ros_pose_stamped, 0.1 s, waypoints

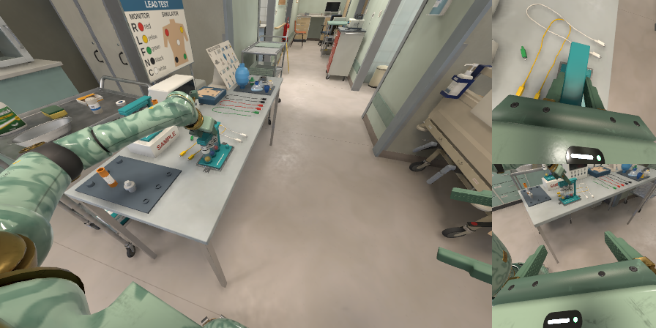R 416 -215 257, 36 82 -44, 93 -32 17, 110. L 642 386 127, 65 8 -76, 11 -99 -1, 35. Base. Camera 186 32 493, 66 28 -70, 39 -92 0
right_pose: {position: {x: 0.4158, y: -0.2150, z: 0.2567}, orientation: {x: -0.666, y: -0.528, z: -0.467, w: 0.244}}
right_gripper: {position: 0.1100}
left_pose: {position: {x: 0.6416, y: 0.3862, z: 0.1272}, orientation: {x: -0.936, y: -0.049, z: -0.347, w: 0.022}}
left_gripper: {position: 0.0353}
base: {forward: 0.0000, left: 0.0000, turn_left: 0.000}

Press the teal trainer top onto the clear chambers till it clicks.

right_pose: {position: {x: 0.4157, y: -0.2150, z: 0.2566}, orientation: {x: -0.666, y: -0.528, z: -0.467, w: 0.244}}
left_pose: {position: {x: 0.6412, y: 0.3860, z: 0.1256}, orientation: {x: -0.940, y: -0.048, z: -0.338, w: 0.022}}
left_gripper: {position: 0.0000}
base: {forward: -0.0003, left: 0.0004, turn_left: 0.000}
